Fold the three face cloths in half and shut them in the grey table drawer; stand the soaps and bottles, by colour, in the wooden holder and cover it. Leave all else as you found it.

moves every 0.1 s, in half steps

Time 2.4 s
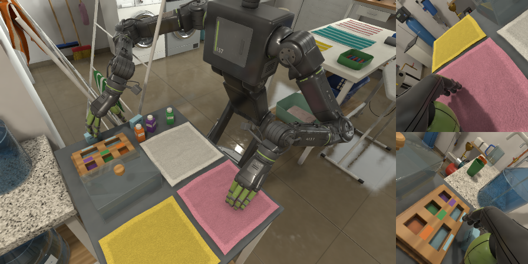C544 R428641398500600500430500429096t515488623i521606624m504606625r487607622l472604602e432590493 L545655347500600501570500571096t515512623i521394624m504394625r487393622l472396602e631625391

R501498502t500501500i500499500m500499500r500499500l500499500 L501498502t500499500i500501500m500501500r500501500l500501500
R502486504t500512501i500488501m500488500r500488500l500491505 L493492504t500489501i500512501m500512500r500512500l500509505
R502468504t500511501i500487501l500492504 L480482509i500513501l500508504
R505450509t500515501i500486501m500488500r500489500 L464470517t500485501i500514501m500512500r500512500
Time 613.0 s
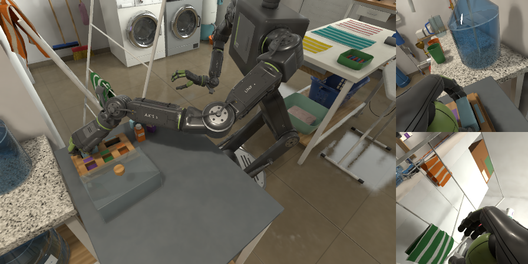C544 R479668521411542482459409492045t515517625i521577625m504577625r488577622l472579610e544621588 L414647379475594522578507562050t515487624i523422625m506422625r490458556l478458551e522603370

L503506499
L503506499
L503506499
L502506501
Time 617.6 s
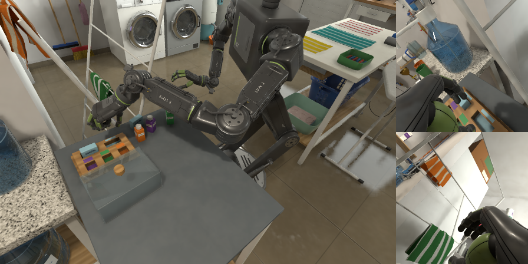C544 R479668521411542482459409492045t515517625i521577625m504577625r488577622l472579610e544621588 L433632393489599510596508527045t515483624i523423625m506423625r490459566l479461559e530597360

L557496548488530492500
L555498547487528494500
L555498547488528497500
L555500547488530497500
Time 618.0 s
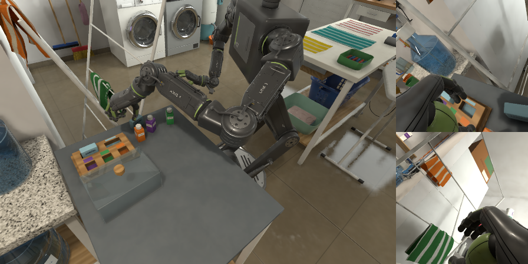C544 R479668521411542482459409492045t515517625i521577625m504577625r488577622l472579610e544621588 L445631404493600502600507504046t515484624i523423625m506422625r490459566l479461559e534596357

L556504546487528499500
L556508546486528500500m500501500
L553512543487528501500e509498494
L547516537488524500500
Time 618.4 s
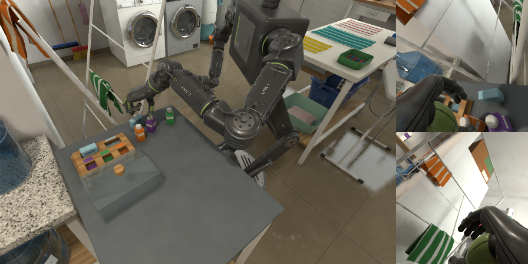C544 R479668521411542482459409492045t515517625i521577625m504577625r488577622l472579610e544621588 L457633413493599493598506482046t515484624i523423625m506423625r490459566l479461559e536596355

L535518527493516500500
L523522520496510500500
L512516510
hold
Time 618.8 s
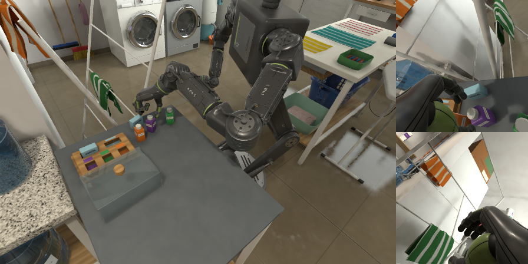C544 R479668521411542482459409492045t515517625i521577625m504577625r488577622l472579610e544621588 L462638417492599489596505474046t515484624i523423625m506423625r490459566l479461559e537598355

hold
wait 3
L501496498
hold
hold
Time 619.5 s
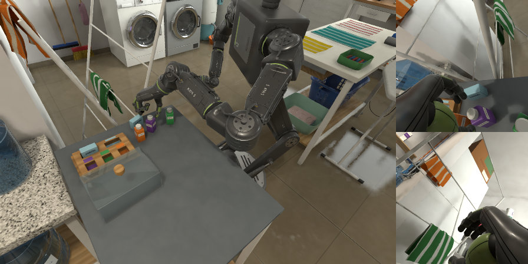C544 R479668521411542482459409492045t515517625i521577625m504577625r488577622l472579610e544621588 L462637417492599490596505474046t515484624i523423625m506423625r490459566l479461559e537598355

hold
L503504499t500497500i500501500m500502500
L502508501499502502500t501491499i500504500m500504499r500500498l500500499
L502514501t500496500i500502500m500502500r500501500l500501500
L502518501500504500500t500501500
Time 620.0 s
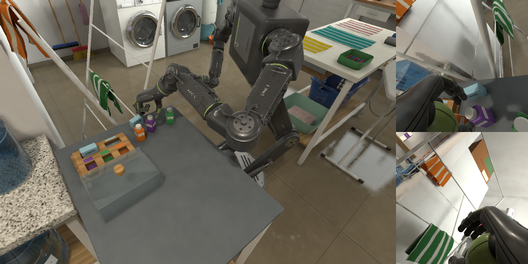C544 R479668521411542482459409492045t515517625i521577625m504577625r488577622l472579610e544621588 L462639417491599489596506473037t516478624i523426625m506426625r490460565l479461559e538599355

L502520501r500500501l500500501
L503520499500502500500m500499500
L503520502502504501500t500501500
L502520501
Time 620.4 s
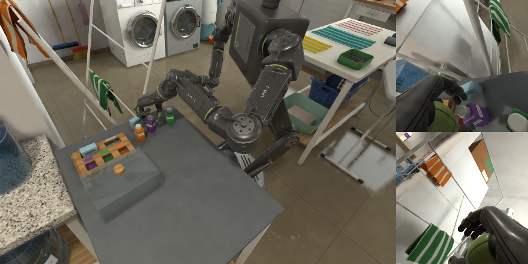C544 R479668521411542482459409492045t515517625i521577625m504577625r488577622l472579610e544621588 L462644418491599490595505470042t515482624i523425625m506425625r490460566l479461560e539601356

L502516501499502502500
L503510499
L503504499500502500500
hold
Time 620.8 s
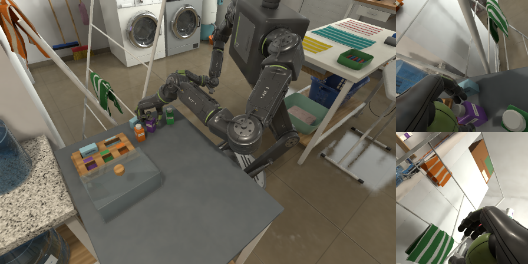C544 R479668521411542482459409492045t515517625i521577625m504577625r488577622l472579610e544621588 L462647418491599490595506469042t515482624i523425625m506425625r490460566l479461560e539602356

hold
hold
Lt500495500i500505500m500505500
hold
Lt500495500i500505500m500505500
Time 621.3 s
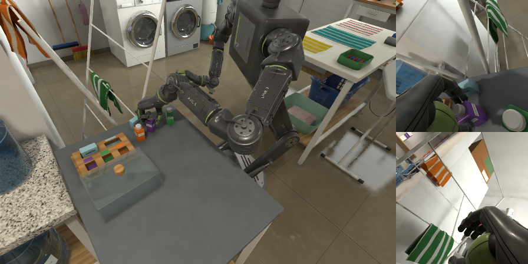C544 R479668521411542482459409492045t515517625i521577625m504577625r488577622l472579610e544621588 L462647418491599490595506469034t515478624i523429625m506429625r490460566l479461560e539602356

Lt500496500i500505500m500505500
Lt500496500i500505500m500505500
Lt500496500i500505500m500505500
Lt499500500i500503500m500502500
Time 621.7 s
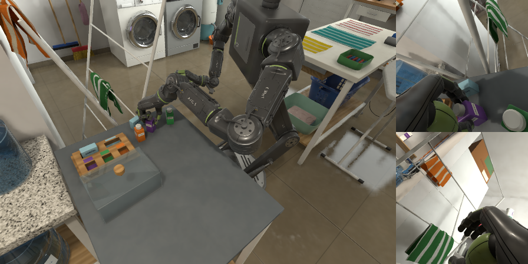C544 R479668521411542482459409492045t515517625i521577625m504577625r488577622l472579610e544621588 L462647418491599490595506469028t515476625i524434626m506433626r490460566l479461560e539602356

Lt500492498i500503499m500503499r500500499l500500499
Lt501482495i499507498m500506497r500500497l500500497
Lt503475493i499510497m499510496l501500497
Lt502477493r500500497
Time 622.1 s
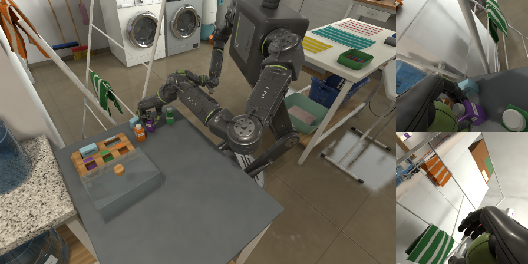C544 R479668521411542482459409492045t515517625i521577625m504577625r488577622l472579610e544621588 L462647418491599490595506469025t515473624i524434625m506433625r490460563l479461557e539602356

Li498512496m499511496r500500497l501499497
hold
Lr500500497
Lr500500497l500500498
hold
Li499511497r500499497l500500498
hold
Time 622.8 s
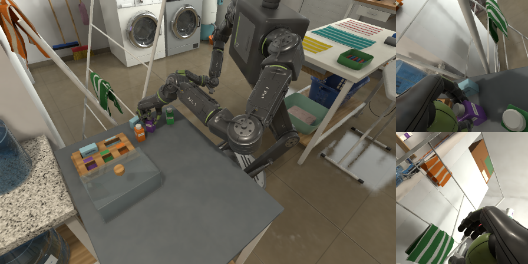C544 R479668521411542482459409492045t515517625i521577625m504577625r488577622l472579610e544621588 L462647418491599490595506469025t515474624i523434625m506434625r491459558l479460553e539602356

hold
L502484501r499499499l500499499
L502468501
L503450499500498500500
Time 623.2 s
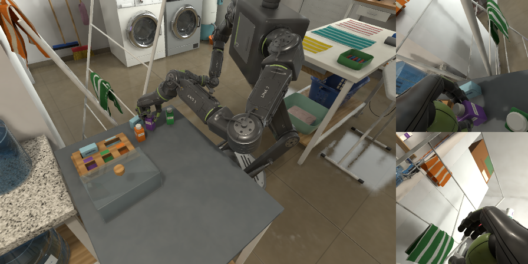C544 R479668521411542482459409492045t515517625i521577625m504577625r488577622l472579610e544621588 L462644418491599490595506469025t515474624i523434625m506434625r490458557l479459552e539601355

L502440497500496500500r500499499l500499499
L501436491500490500500
L499436483500484500500e489470495
L491442473500478500500e489470495
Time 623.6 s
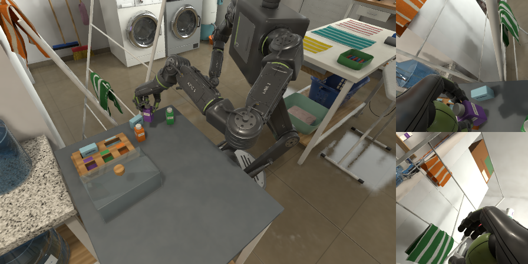C544 R479668521411542482459409492045t515517625i521577625m504577625r488577622l472579610e544621588 L462631416491599489597506476025t515474624i523434625m506434625r490458556l478458551e537595355

L484454461500474500500
L480474457500472500500
L478488457500470500500
L473494454500468500500
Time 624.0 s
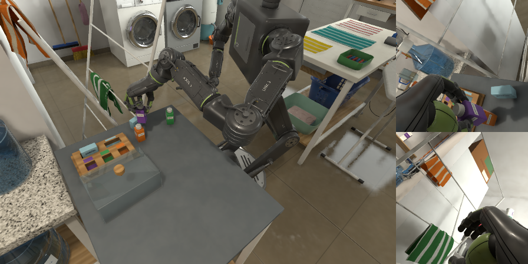C544 R479668521411542482459409492045t515517625i521577625m504577625r488577622l472579610e544621588 L457625406495599488600505500025t515474624i523434625m506434625r490458556l478458551e535592355

L469496449500468500500
L465496447499468502500
L464496446499470502500
L464496448500470500500
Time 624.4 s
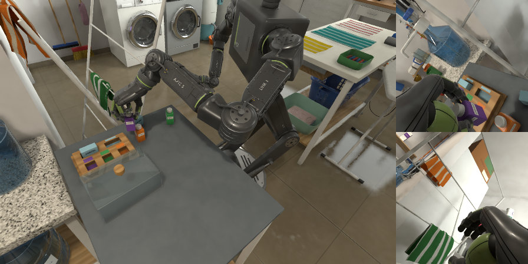C544 R479668521411542482459409492045t515517625i521577625m504577625r488577622l472579610e544621588 L449625394498599487597505523025t515474624i523434625m506434625r490458556l478458551e532592356

L463496450500470500500
L461498454499474502500
L458500454499478502500
L457504456500480500500e478492516
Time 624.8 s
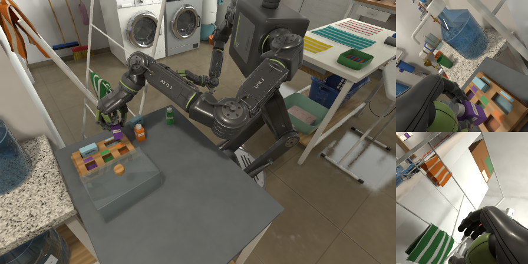C544 R479668521411542482459409492045t515517625i521577625m504577625r488577622l472579610e544621588 L439625384501599487591505541025t515474624i523434625m506434625r490458556l478458551e527592360

L456508453499480502500e476492518
L456512453499482502500
L458514454499482502500
L460516458499482502500
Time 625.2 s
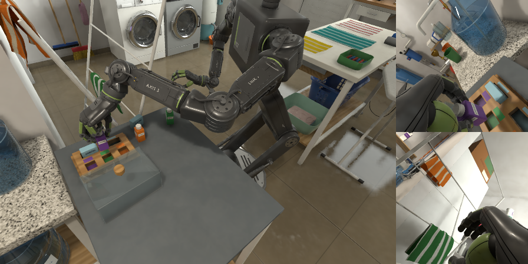C544 R479668521411542482459409492045t515517625i521577625m504577625r488577622l472579610e544621588 L430628375502599487585505552025t515474624i523434625m506434625r490458556l478458551e522591365

L464520463499482502500
L467528470500484500500
L472534473500488500500
L480534480499492502500
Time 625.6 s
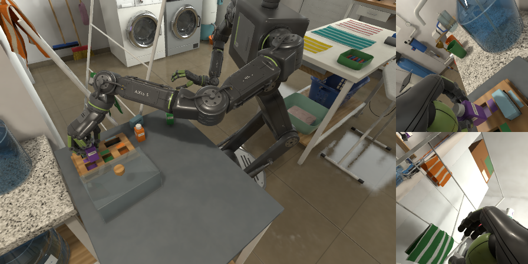C544 R479668521411542482459409492045t515517625i521577625m504577625r488577622l472579610e544621588 L422635367504599487578505563025t515474624i523434625m506434625r490458556l478458551e516591372

L487528487
L494514494499498502500
hold
hold
hold
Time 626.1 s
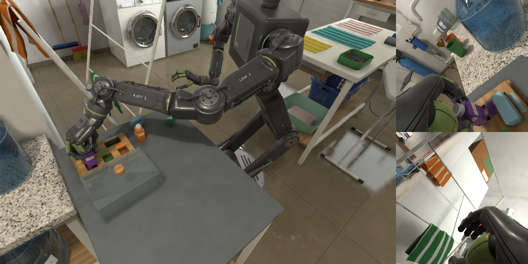C544 R479668521411542482459409492045t515517625i521577625m504577625r488577622l472579610e544621588 L421639366504599487577506564025t515474624i523434625m506434625r490458556l478458551e514592374

L503498499
hold
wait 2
L500498500
L497502498
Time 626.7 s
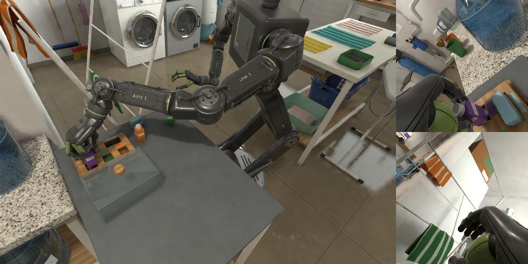C544 R479668521411542482459409492045t515517625i521577625m504577625r488577622l472579610e544621588 L420639366504599487577506564025t515474624i523434625m506434625r490458556l478458551e514592374

L497504498
L499504497
L503506499
L503506499
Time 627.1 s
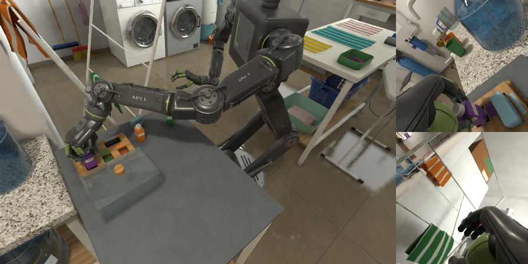C544 R479668521411542482459409492045t515517625i521577625m504577625r488577622l472579610e544621588 L420641366504599487577506564025t515474624i523434625m506434625r490458556l478458551e514593375

L503506499
L502504501
L502506501
L502506501
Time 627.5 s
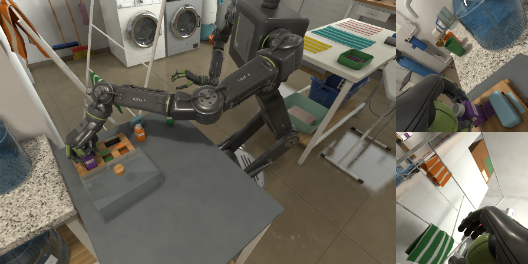C544 R479668521411542482459409492045t515517625i521577625m504577625r488577622l472579610e544621588 L420642366504599487577506564025t515474624i523434625m506434625r490458556l478458551e514594376

L503506499
L503506499
L503506499
L503506499
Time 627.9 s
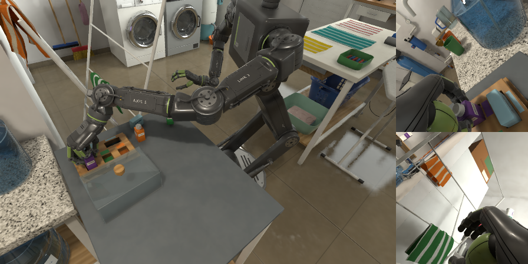C544 R479668521411542482459409492045t515517625i521577625m504577625r488577622l472579610e544621588 L420644366504599487577506564025t515474624i523434625m506434625r490458556l478458551e514594376

L503506499
L502506501
L502504501
L503504499
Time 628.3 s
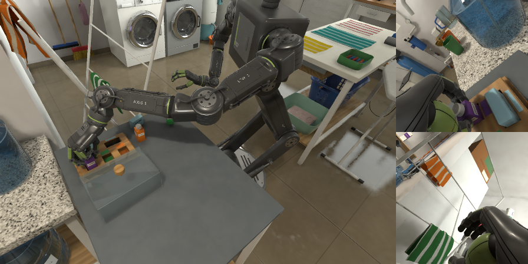C544 R479668521411542482459409492045t515517625i521577625m504577625r488577622l472579610e544621588 L420646366503599487577506564024t515473624i523434625m506434625r490458556l478458551e514595376

L503506499
L503498499
hold
L501498498
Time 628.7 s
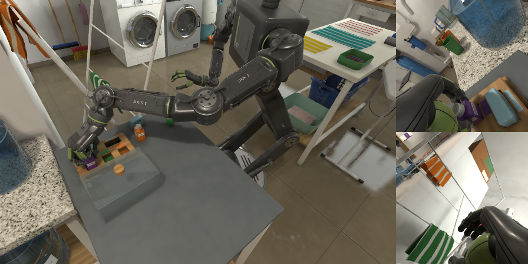C544 R479668521411542482459409492045t515517625i521577625m504577625r488577622l472579610e544621588 L420646366504599487577506564024t515473624i523434625m506434625r490458556l478458551e514595376

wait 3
Lt501488497i499507498m500506498
Lt500499500i500501500m500501500
Lt500502500i500498500m500498500
Lt500504500i500496500m500496500
Lt500507500i500491500m500492500r500501502l500501501
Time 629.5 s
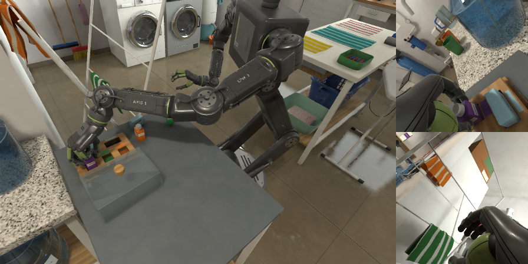C544 R479668521411542482459409492045t515517625i521577625m504577625r488577622l472579610e544621588 L420646366504599487577506564031t514477624i523431625m506431625r490458556l478458551e514595376

Lt500507500i500492500m500492500r500501504l500502504
Lt500504500m500495500l501503504
Lr500501507l501501505
Lr500501505
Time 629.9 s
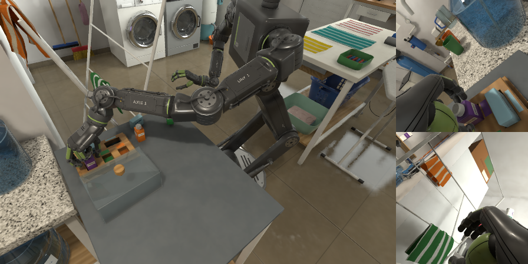C544 R479668521411542482459409492045t515517625i521577625m504577625r488577622l472579610e544621588 L420646366504599487577506564043t514482624i523424625m506424625r490459562l479461556e514595376

Lr500501504l500500503
Lt501500500r500500502l500501502
Lr500500502l500500502
L503492499l500500502
L503482499
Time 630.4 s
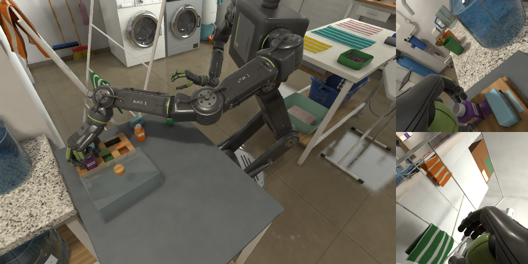C544 R479668521411542482459409492045t515517625i521577625m504577625r488577622l472579610e544621588 L420645366504599487577506564043t515482624i523424625m506424625r490460566l478461559e514595376

L502474501
L502474501
L503474499
L503472499
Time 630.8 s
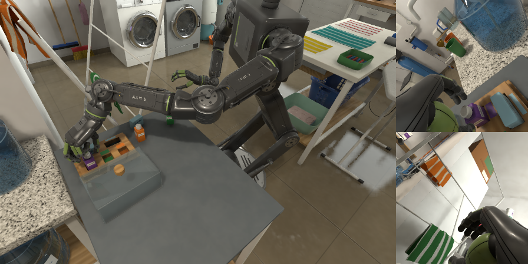C544 R479668521411542482459409492045t515517625i521577625m504577625r488577622l472579610e544621588 L420639366504599487577506564043t515482624i523424625m506424625r490460566l478461560e514593375

L503472499
L503472499
L503478499
L503488499
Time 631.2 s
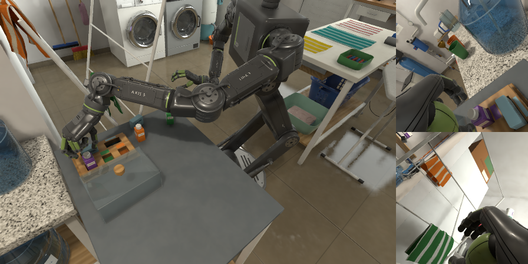C544 R479668521411542482459409492045t515517625i521577625m504577625r488577622l472579610e544621588 L420635366504599487577506564043t515482624i523424625m506424625r490460566l478461560e514591375

hold
hold
L511490512500508500500
L520484525500516500500
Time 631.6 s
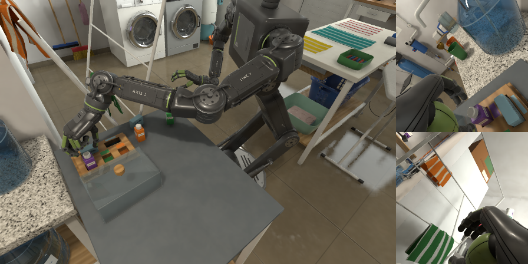C544 R479668521411542482459409492045t515517625i521577625m504577625r488577622l472579610e544621588 L421633367503599486579506560043t515482624i523424625m506424625r490460566l478461560e514591374

L528480537503526499500
L534482548503532499500
L534488550501536498500
L530496550499536497500
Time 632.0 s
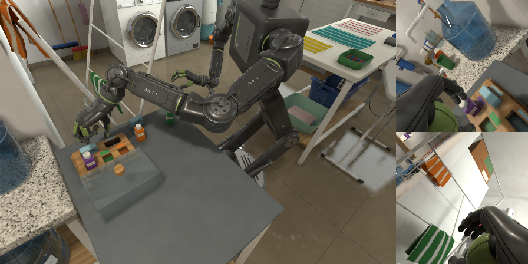C544 R479668521411541482459409492045t515517625i521577625m504577625r488577622l472579610e544621588 L427631376501599487590505543043t515482624i523424625m506424625r490460566l478461560e521593366

L525500549501536498500e520500480
L524500548501536498500
L525498547501536498500
L523500550501536498500
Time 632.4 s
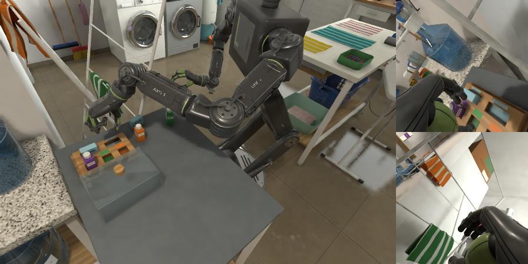C544 R479668521411542482459409492045t515517625i521577625m504577625r488577622l472579610e544621588 L432631388498599487599504513043t515482624i523424625m506424625r490460566l478461560e525593362

L521500549501536498500
L520500551501536498500
L521500552499536497500
L523502553499536497500
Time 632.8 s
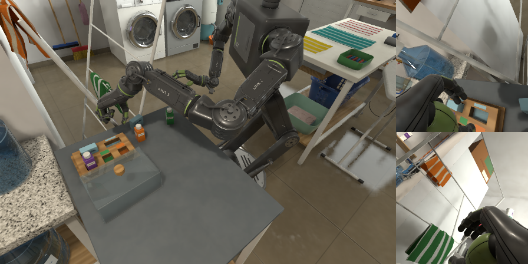C544 R479668521411542482459409492045t515517625i521577625m504577625r488577622l472579610e544621588 L437631400496599488599502486043t515482624i523424625m506424625r490460566l478461560e527594361

L525504557501536498500
L527506562501534498500
L529510569499534497500
L529516569499536497500
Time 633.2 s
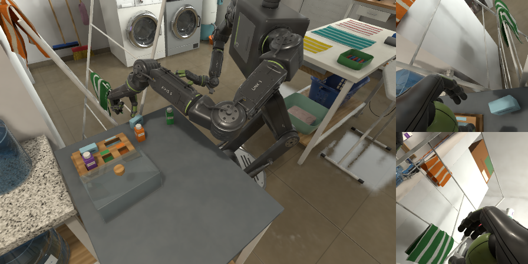C544 R479668521411542482459409492045t515517625i521577625m504577625r488577622l472579610e544621588 L442634414494599489592501460043t515482624i523424625m506424625r490460566l478461560e527596362

L526524559501534498500
L522532547501528498500
L515536529500518500500e500510504
L509534515500512500500
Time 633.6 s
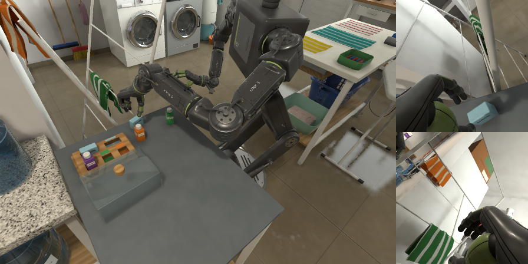C544 R479668521411542482459409492045t515517625i521577625m504577625r488577622l472579610e544621588 L446641423493599490583500444043t515482624i523424625m506424625r490460566l478461560e526599364

L506520506
hold
hold
hold
L501502498t500497500i500501500m500501500
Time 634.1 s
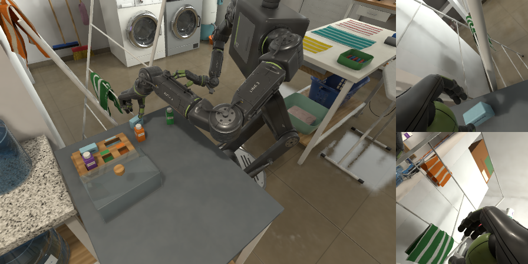C544 R479668521411542482459409492045t515517625i521577625m504577625r488577622l472579610e544621588 L446643423493599490582500443043t515482624i523424625m506424625r490460566l478461560e527600364

L501508498t500490499i500505499m500505499r500500498l501500498
L502514501t500496500i500502500m500502500r499500500l501500500
L502516501t501489498i500506499m500506499r500500498l500500498
L502516501t500503501i500500501m500500501r500500501l500500501
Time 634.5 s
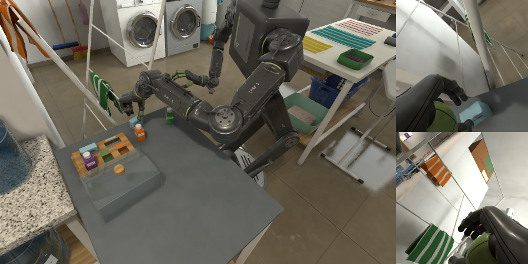C544 R479668521411542482459409492045t515517625i521577625m504577625r488577622l472579610e544621588 L446646423493599490582500443030t516473623i523429625m506429625r490460565l479461558e527601364

L502518501
L502518501t499506501
L502518501
L502512501
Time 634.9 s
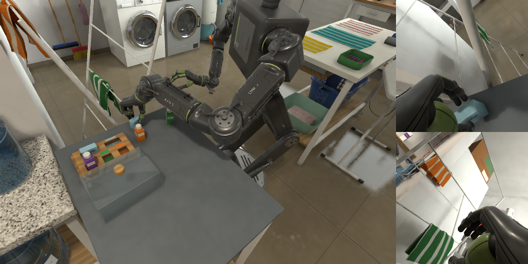C544 R479668521411542482459409492045t515517625i521577625m504577625r488577622l472579610e544621588 L446650424493599490582500443036t515478625i523427626m506428626r490460566l479461559e527603365

L500508500
L501504498
L503500499
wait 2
Lt500494500i500507500m500506500
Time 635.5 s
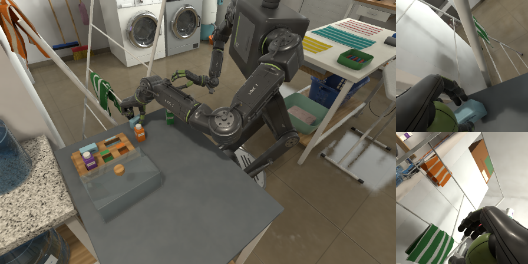C544 R479668521411542482459409492045t515517625i521577625m504577625r488577622l472579610e544621588 L446651424493599490582500443036t515479624i523427626m506428626r490460566l479461560e527604365

hold
Li500507500m500506500
Lt500495500i500507500m500506500
Lt500496500i500507500m500506500
